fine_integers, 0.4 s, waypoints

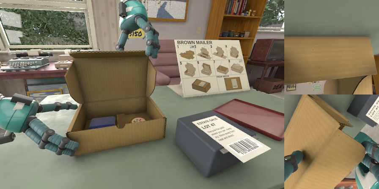R 537 -96 212, -45 4 -89, -72 -61 33, 91, tips 0 -55 145, 12 54 147, -12 53 147. L 507 86 45, 20 -81 -55, 98 16 12, 126, tips 0 85 139, 12 -81 142, -12 -86 139. Base. Camera 193 -24 249, 89 -24 -39, -26 -97 0
53682,-9604,21199,25963,-13038,-6450,9119,0,-5463,14535,1152,5390,14669,-1151,5344,14662,50663,8565,4471,15039,16558,-6693,12610,0,8508,13912,1151,-8130,14178,-1151,-8582,13934,0,0,0

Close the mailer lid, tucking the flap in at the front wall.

54945,-12632,19599,30325,-7960,-4437,7826,0,-4663,14535,1152,4890,14669,-1152,4844,14662,49555,9068,6071,14608,15343,-4929,12061,0,6763,14723,1151,-6688,14808,-1152,-7161,14592,-30,48,-7
